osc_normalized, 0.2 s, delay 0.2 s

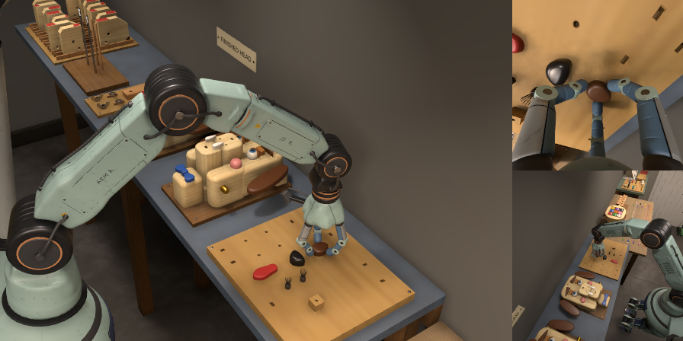R 544 -105 16, 0 0 -100, 99 14 0, 34, tips 0 -25 146, 22 13 146, -22 12 147. Base. Camera -16 -933 957, 35 73 -59, 91 -42 2

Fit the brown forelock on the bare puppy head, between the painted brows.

[0.000, 0.000, 0.000, 0.000, 0.000, 0.000, 0.77, 0.000, 0.046, -0.017, -0.053, -0.030, -0.029, 0.053, -0.032, -0.030, 0.000, 0.000, 0.000]
